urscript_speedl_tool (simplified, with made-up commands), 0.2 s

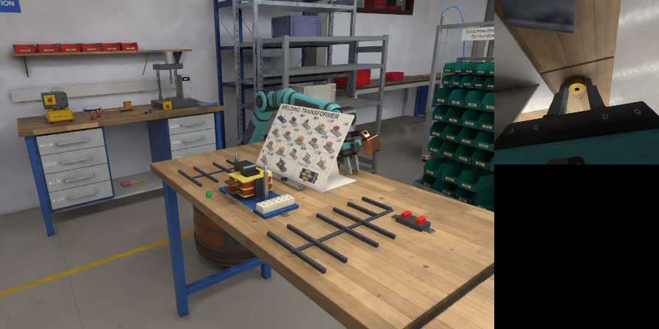R 422 480 1343, 17 95 -26, 84 0 55, 33. Base. Camera 495, -1 31 95, 100 3 0

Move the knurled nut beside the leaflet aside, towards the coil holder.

speedl(in_tool([0.001, -0.002, -0.003, -0.01, 0.01, 0.00]), a=5)
rq_move(210)
set_base([0.000, 0.000, 0.00])
